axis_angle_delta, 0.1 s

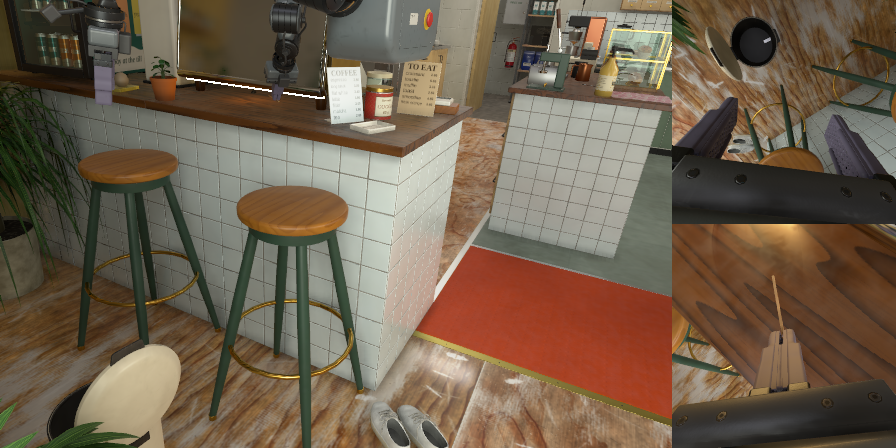R 420 -156 1006, 46 -38 -80, -65 -76 -1, 2. L 366 510 1098, 17 1 -98, 74 -66 12, 94. Base. Camera -489 1151 1268, 41 -81 -41, -88 -47 5

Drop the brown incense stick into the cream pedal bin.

right position: 0.0 0.0 0.0; rotation: -0.12 -0.36 0.92 0.1; gripper: 0.0
left position: 0.0 0.0 0.0
base: 0.0 0.0 0.3
